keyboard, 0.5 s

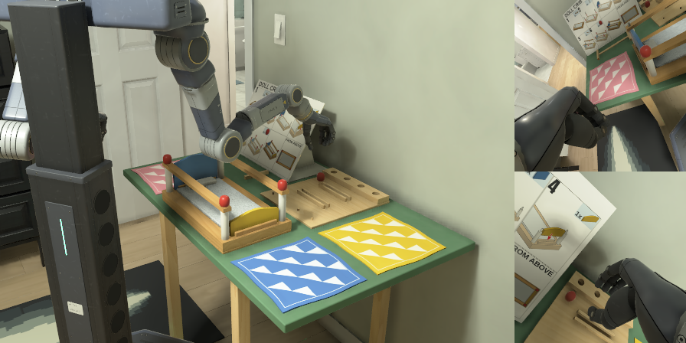R 196 624 1683, 10 99 7, 80 -12 59, 35, tips 15 22 124, 21 71 125, 4 72 125, -13 72 122, -28 75 110. L -504 582 1586, 0 100 0, -66 0 -75, 0, tips 13 -42 123, 22 -49 125, 3 -50 125, -13 -51 121, -28 -53 109. Base. Camera 783, 0 40 92, 100 0 0

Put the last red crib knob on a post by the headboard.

R> d17 f76 w32 x1
